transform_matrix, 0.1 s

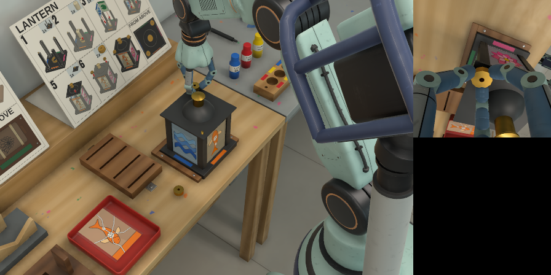R 420 -294 170, 0 0 -100, -89 46 0, 20, tips 0 -18 146, 15 9 146, -16 9 146. Base. Camera 59 656 1099, 22 -63 -74, -94 -33 0
matrix: -0.464 -0.886 0.001 0.420 -0.886 0.464 0.001 -0.294 -0.002 0.000 -1.000 0.170; gripper: 0.020; thumb: 0.000 -0.018 0.146; index: 0.015 0.009 0.146; middle: -0.016 0.009 0.146
base: 0.000 0.000 0.000

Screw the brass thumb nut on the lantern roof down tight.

matrix: -0.458 -0.889 0.001 0.420 -0.889 0.458 0.001 -0.294 -0.001 -0.001 -1.000 0.171; gripper: 0.007; thumb: 0.000 -0.019 0.146; index: 0.016 0.010 0.146; middle: -0.017 0.010 0.146
